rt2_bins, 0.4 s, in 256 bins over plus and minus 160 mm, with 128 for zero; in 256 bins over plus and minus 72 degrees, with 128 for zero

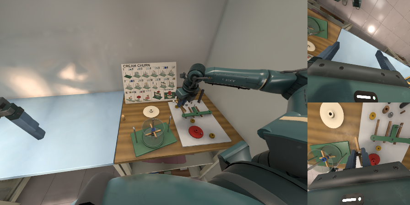R 433 -353 1025, 21 0 -98, 4 -100 1, 17. L 338 214 1200, 0 0 -100, 0 100 0, 110. Base. Camera 106 -35 1411, 69 -31 -66, -42 -91 0

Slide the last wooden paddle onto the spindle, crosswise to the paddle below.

0 113 182 144 128 128 186 255 128 128 128 128 128 128 0 128 128 128
